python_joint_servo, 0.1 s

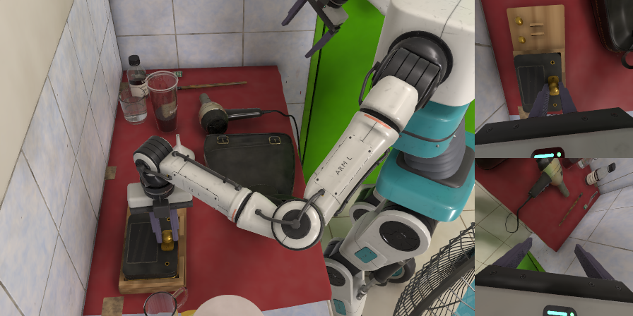R joints 30 35 -32 132 32 -107 -27, 458 -191 224, 50 4 -86, 84 -26 48, 112. L joints 11 54 -2 86 54 -97 130, 404 518 86, 0 0 -100, -74 -68 0, 25. Torso joints 372. Base. Camera -67 960 982, 38 -59 -72, -84 -55 1
right.servo_j([0.516, 0.608, -0.551, 2.301, 0.563, -1.863, -0.470])
right.gripper.move(0.112)
left.servo_j([0.198, 0.941, -0.041, 1.497, 0.936, -1.693, 2.277])
left.gripper.move(0.025)
torso.move(0.372)
base.move(0.000, 0.000, 0.000)

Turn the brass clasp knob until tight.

left.servo_j([0.209, 1.012, -0.128, 1.497, 1.018, -1.631, 1.839])
left.gripper.move(0.020)
